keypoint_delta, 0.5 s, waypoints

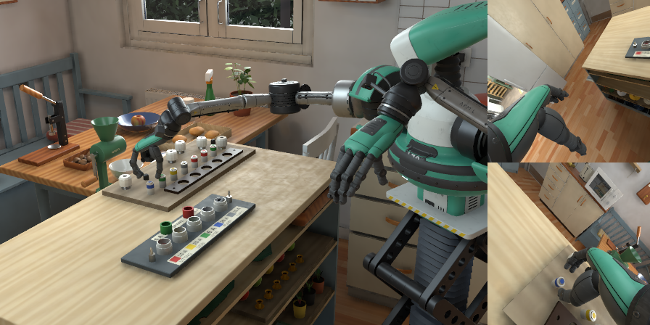R -294 665 1557, 0 100 1, -97 0 26, 41, tips 15 19 125, 24 74 125, 6 75 126, -10 40 66, -21 39 59. L 205 450 974, 0 100 0, 87 0 50, 96, tips 15 12 123, 21 -106 124, 4 -106 125, -13 -107 122, -28 -104 102. Base. Camera 747, -1 38 93, 100 2 0

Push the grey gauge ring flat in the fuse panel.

R655482416500501514496500486t500499500i500499500m500500500r500500500l501500499 L500500500 B500500500
